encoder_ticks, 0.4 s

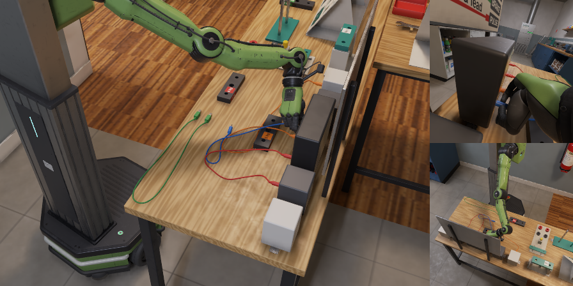R joints 27 50 34 -93 140, 280 -725 40, -3 -37 -93, -98 -17 10, 0, tips 16 36 105, 19 56 108, 7 45 63, -10 43 56. Torso joints 725. Base. Camera -735 -1114 1042, 58 41 -71, 58 -82 0
2352,2618,2435,990,3637,0,16,36,105,19,56,108,7,45,63,-10,43,56,725,0,0,2048

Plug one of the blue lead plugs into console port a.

2371,2623,2407,1017,3633,0,20,53,95,23,39,97,7,45,63,-10,43,56,725,0,0,2048
